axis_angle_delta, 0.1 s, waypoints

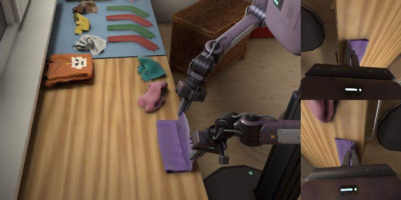R 369 -105 826, 36 21 -91, -93 0 -37, 4. L 372 119 825, 36 -21 -91, 93 1 37, 3. Base. Camera 645 842 1717, -12 -75 -65, -99 13 3

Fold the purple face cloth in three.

right position: 1.1 -0.1 0.1; rotation: -0.01 1.00 0.00 9.0; gripper: 0.0
left position: 1.1 0.1 0.2; rotation: -0.01 1.00 -0.06 9.0; gripper: 0.0
base: 0.0 0.0 0.0
